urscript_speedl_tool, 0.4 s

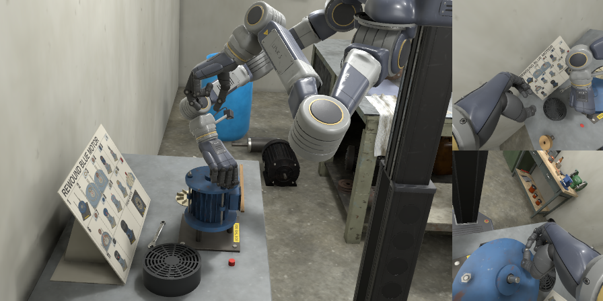R 30 707 1253, 0 100 0, 66 0 -75, 0, tips 18 35 106, 19 55 108, 7 44 69, -10 41 61, -21 40 55. L -19 427 1143, -2 100 -1, 98 2 -19, 26, tips 15 -27 124, 24 -67 125, 7 -67 125, -10 -40 66, -21 -39 59. Base. Camera 898, 2 43 90, 100 -5 0

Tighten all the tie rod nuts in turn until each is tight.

speedl(in_tool([0.000, 0.000, 0.000, 0.00, 0.00, 0.00]), a=5) # right
rq_move(255) # right
set_thumb([0.001, 0.005, -0.002]) # right
set_index([0.001, -0.005, -0.004]) # right
set_middle([0.000, 0.000, 0.000]) # right
set_ring([0.000, 0.002, -0.002]) # right
set_little([0.000, 0.000, 0.000]) # right
speedl(in_tool([0.000, 0.000, 0.000, 0.00, 0.00, 0.00]), a=5) # left
rq_move(185) # left
set_thumb([0.000, 0.000, 0.000]) # left
set_index([0.000, 0.000, 0.000]) # left
set_middle([0.000, 0.000, 0.000]) # left
set_ring([0.000, 0.000, 0.000]) # left
set_little([0.000, 0.000, 0.000]) # left
set_base([0.000, 0.000, 0.000])
